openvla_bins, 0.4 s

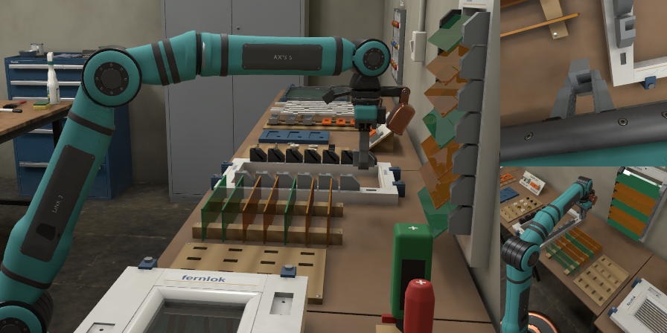R 260 -24 1431, 1 97 25, 15 -25 96, 21. Base. Camera 483, -1 -97 -26

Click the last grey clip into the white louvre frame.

149 146 178 128 128 128 0 128 128 128
